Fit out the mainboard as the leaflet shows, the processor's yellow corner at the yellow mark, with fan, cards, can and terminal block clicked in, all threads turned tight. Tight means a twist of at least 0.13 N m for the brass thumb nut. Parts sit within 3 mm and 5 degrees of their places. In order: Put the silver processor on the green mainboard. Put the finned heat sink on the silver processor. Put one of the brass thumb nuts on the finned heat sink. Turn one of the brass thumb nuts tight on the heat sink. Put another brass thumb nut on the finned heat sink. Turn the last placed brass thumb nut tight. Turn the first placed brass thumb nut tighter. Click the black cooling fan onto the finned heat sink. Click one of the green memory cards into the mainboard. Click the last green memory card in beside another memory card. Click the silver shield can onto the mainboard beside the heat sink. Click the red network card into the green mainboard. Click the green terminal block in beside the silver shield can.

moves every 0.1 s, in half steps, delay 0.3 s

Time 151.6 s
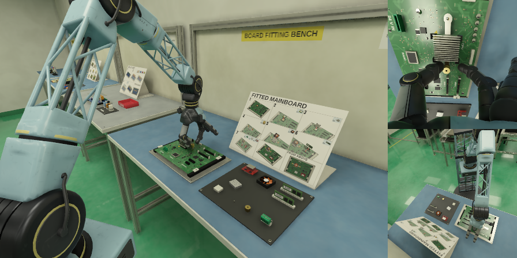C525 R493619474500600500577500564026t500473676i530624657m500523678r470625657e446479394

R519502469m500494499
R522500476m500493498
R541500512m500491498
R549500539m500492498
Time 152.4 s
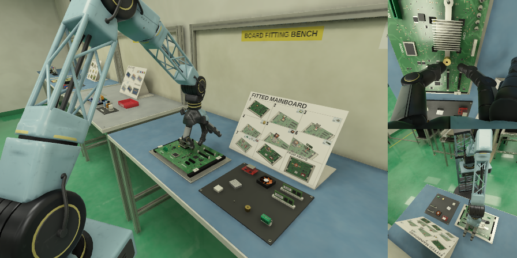C525 R499619471500600499577501564027t500470677i530624657m500521678r470625657e449479393

R458500496t500510498
R457498465t500510498
R482498462t500504499
R511500473t500499500
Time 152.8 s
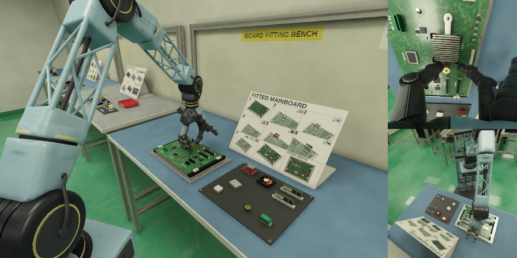C525 R493620474500600500577500564026t500473676i530624657m500522678r470625657e446479394

R519504469
R522500476m500493499
R541500512m500492498
R547500539m500492498
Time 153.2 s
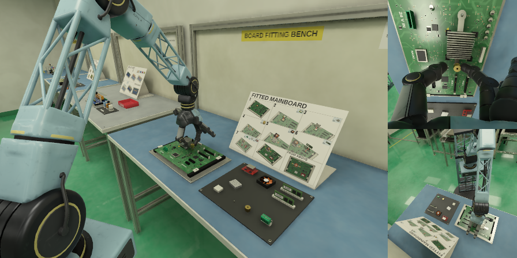C525 R492619468501600500577499564030t500476676i530624657m500528679r470625657e446476390

R520502537m500498500
R488498526m500501501
R477500531t500505499
R474502525t500507498m500502500
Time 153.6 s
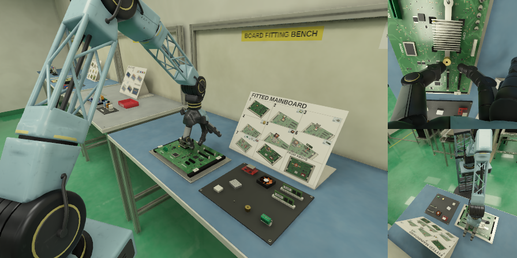C525 R499619471500600499577501564027t500470677i530624657m500521677r470625657e449479393

R458500496t500510498
R457498465t500510498
R482498462t500504499
R511500473t500499500
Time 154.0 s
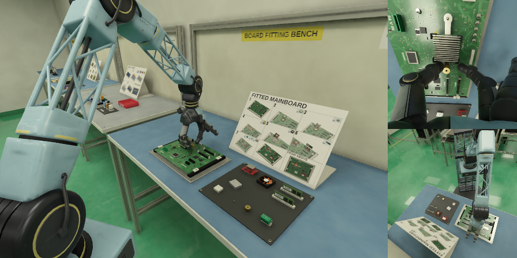C525 R493620474500600500577500564027t500473676i530624657m500523678r470625657e446479394

R519504469m500494499
R522500476m500493499
R541498512m500491498
R548500541m500492498
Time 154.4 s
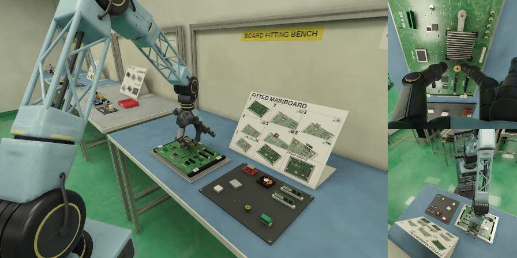C525 R492619468501600500577499564030t500476675i530624657m500529679r470625657e446476390

R521504539m500498499
R488500526m500501500
R477500531t500506499
R482502526t500508499m500502501
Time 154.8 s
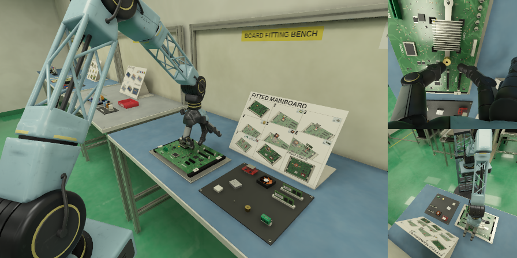C525 R499619471500600499577501564028t500470677i530624657m500521677r470625657e450479393

R486500498t500510498
R491500471t500511498
R497498475t500509498
R499500489t500506498
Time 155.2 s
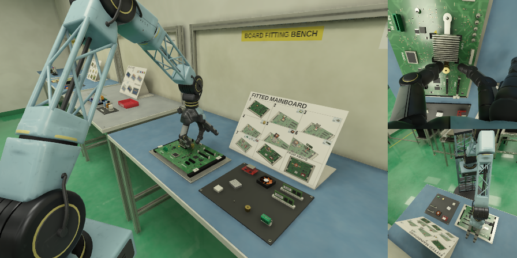C525 R495620474500600500577500564028t500471677i530624657m500523678r470625657e447480395

R500500500t500500499
Rt500498500
R493500499
R472500498t500498501
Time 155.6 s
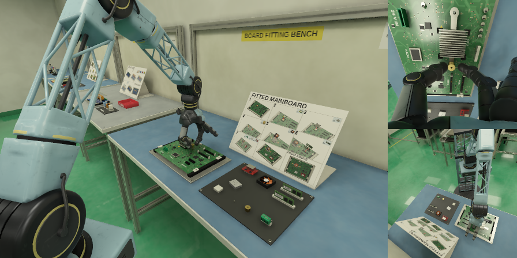C525 R494620471500600500577500564022t500478675i530624657m500523678r470625657e447478393

R466500494
R488498488
R510502480t500499500
R517502470m500494498
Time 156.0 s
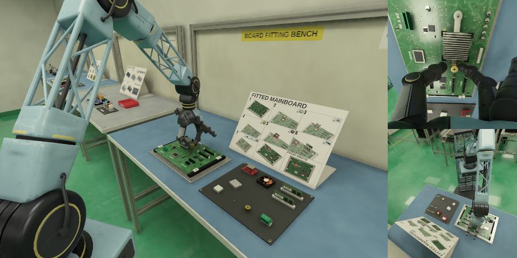C525 R490619471500600500577499564028t500476676i530624657m500526679r470625657e445477392

R520502477m500492498
R541500512m500491497
R549500539m500491497
R522502536m500498499
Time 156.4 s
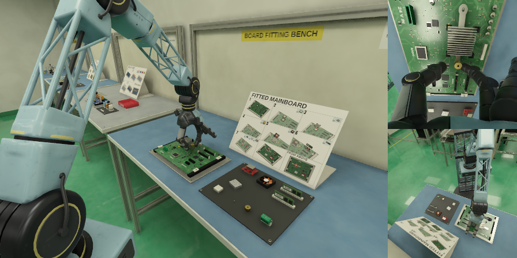C525 R493619466500600500577499564029t500475676i530624657m500528679r470625657e446476390

R488500526m500501501
R477500531t500506499m500503501e484510517
R476502525t500507498
R461500492t500510498
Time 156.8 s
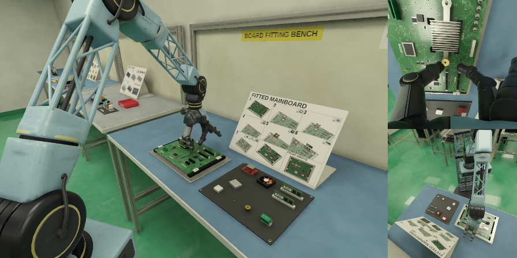C525 R498619472500600500577500564028t500469677i530624657m500520677r470625657e449479394

R459498464t500510498
R483498464t500504499
R511500473t500499500
R519502469m500494499
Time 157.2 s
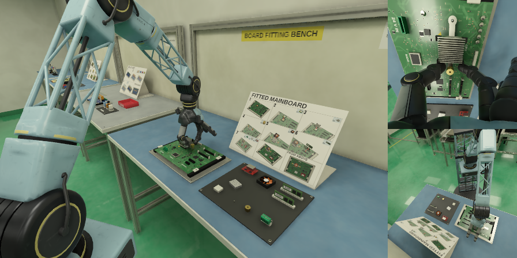C525 R490619471500600500577500564024t500476676i530624657m500523678r470625657e445478393

R522500476m500493499
R541500512m500491498
R549502539m500492498
R522502536m500498499
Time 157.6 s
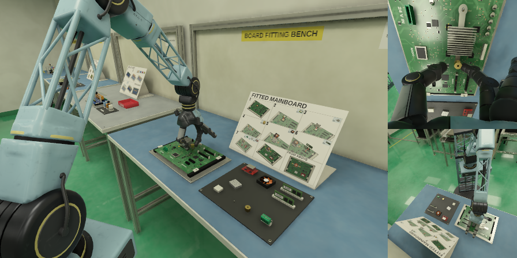C525 R493619466500600500577499564029t500476675i530624657m500527679r470625657e446476390

R488498526m500501500
R477500531t500505499m500502501
R473502526t500507499m500502501
R460500495t500510498
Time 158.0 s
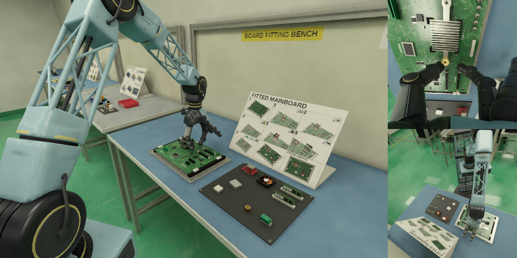C525 R498619472500600500577500564028t500469677i530624657m500521677r470625657e448480394

R457498465t500510498
R482498462t500504499
R511500473t500499500
R520504468m500494498
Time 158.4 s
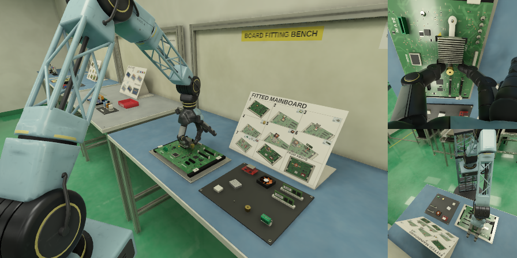C525 R490620472500600500577500564024t500476676i530624657m500523678r470625657e445478393

R522500476m500493498
R541500512m500491497
R547500539
R522502536m500498499
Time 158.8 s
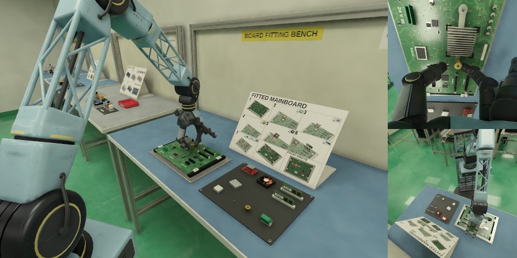C525 R493620466500600500577499564028t500476676i530624657m500527679r470625657e446476390

R488498526m500501501
R478500533m500502501
R474502525t500507498m500502501
R459500493t500510498
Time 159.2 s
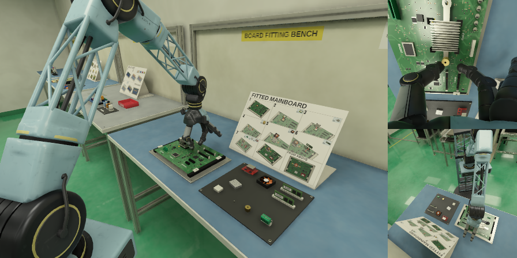C525 R498619472500600500577500564029t500469677i530624657m500521677r470625657e449480394

R458498462t500510498
R482498462t500504499
R511500473t500499500
R519504469m500494498
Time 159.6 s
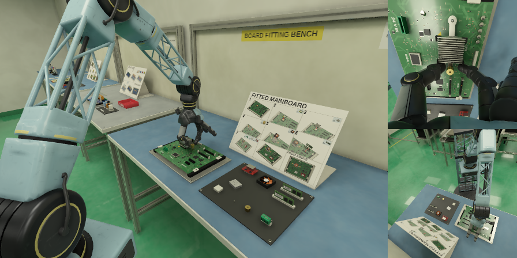C525 R490620471500600500577500564024t500476676i530624657m500523678r470625657e445478393

R513500476m500492498
R511500510m500491498
R513500536m500491498
R507502530m500493498
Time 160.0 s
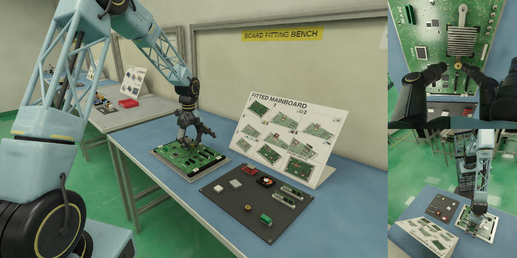C525 R493620466500600500577499564030t500475675i530624657m500528679r470625657e446476390

Rm500499499
Rm500502500
Rm500503501
R500496500t500498500m500504501
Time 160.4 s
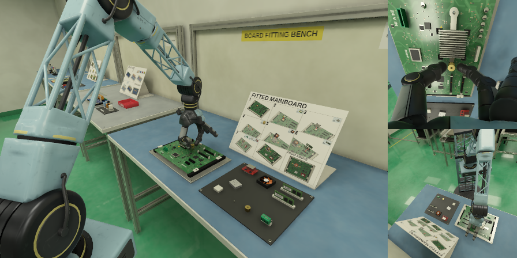C525 R494620471500600500577500564021t500475676i530624657m500519677r470625657e447478393

R500484500
R500474500
R500470500
R500474500
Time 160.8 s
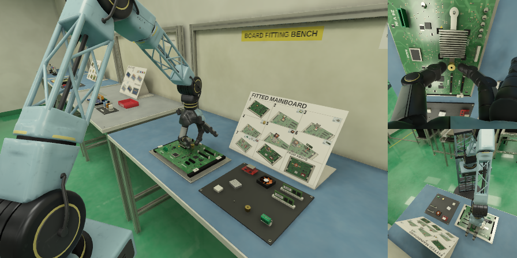C525 R494619471500600500577500564026t500474676i530624657m500523678r470625657e446478392

R500486500
hold
hold
hold
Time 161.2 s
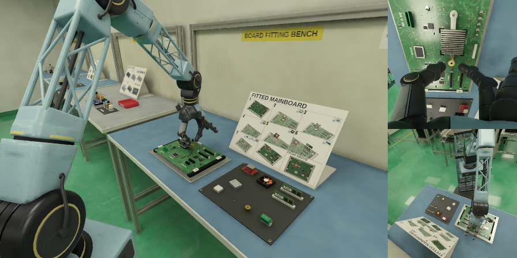C525 R494614471500600500577500564028t500473676i530624657m500524678r470625657e446476390

R506492484505500497500t500499500m500502500
R515488466514498493500
R526484439526496485500
R534490418531492481500
R540494397528490480500
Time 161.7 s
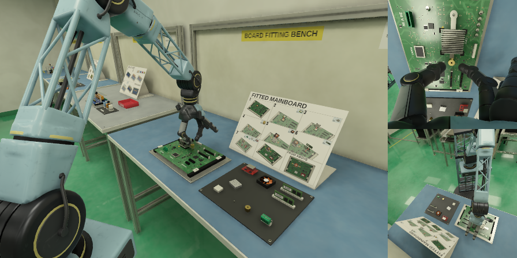C525 R495613470502600502577497564029t500473676i530624657m500525678r470625657e445473386

R548496386522490481500
R552500385510490484500
R553502384499488489500
R552504387492488493500
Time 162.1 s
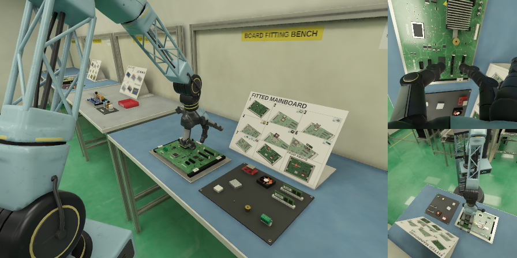C525 R503611452513597522571475566030t500472676i530624657m500526678r470625657e446462366

R552504387488490494500
R552506387488490493500
R552508387488488493500
R554510386488488494500
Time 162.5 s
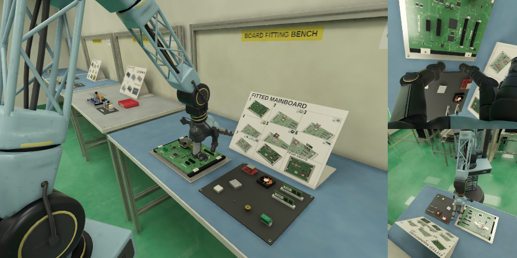C525 R514611429519595524563470571030t500472676i530624657m500526678r470625657e449458354

R554510386488490497500
R554512386485490505500
R552514391482490513500
R550516401481490520500
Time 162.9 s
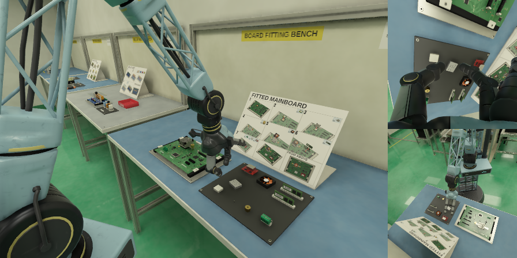C525 R525613405521596519556472578030t500472676i530624657m500526678r470625657e452457346

R544518415482492522500
R532522441489494519500
R521524466493498512500
R508516485
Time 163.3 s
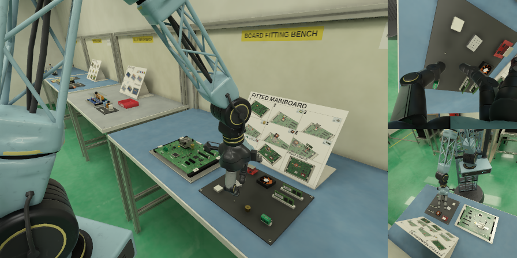C525 R535616383510599509551487585030t500472676i530624657m500526678r470625657e462459343

hold
hold
hold
R499510503
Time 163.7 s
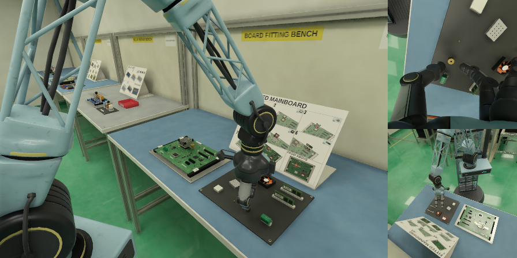C525 R539620376502600505551495586030t500472676i530624657m500526678r470625657e468462345

R498520501
R498526501
R500524500
R500518500
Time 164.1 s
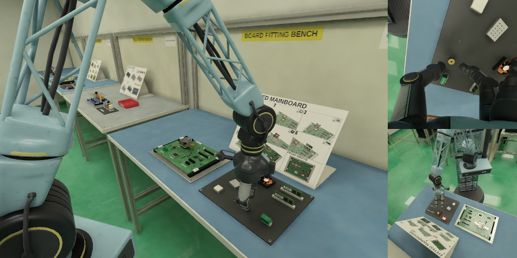C525 R538621376503600504551495586030t500472676i530624657m500526678r470625657e469462346

R500514500
R500510500
R500508500
hold
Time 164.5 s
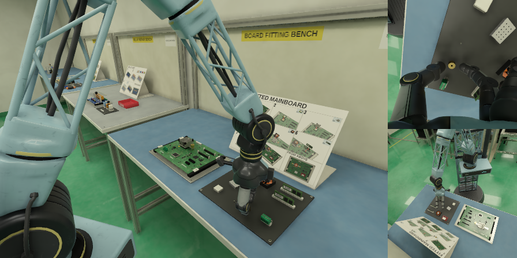C525 R538626377503600504551495586030t500472676i530624657m500526678r470625657e472464347

hold
Rt500501500m500499500
Rt500505500m500495500
hold
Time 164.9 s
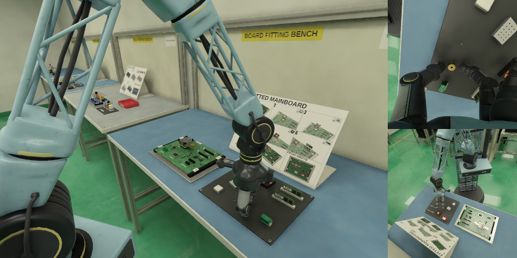C525 R538627377503600504551495586030t500472676i530624657m500526678r470625657e473464347

Rm500495500
Rt500504500m500495500
Rt500504500m500495500
Rt500504500m500495500
Rt500504500m500495500
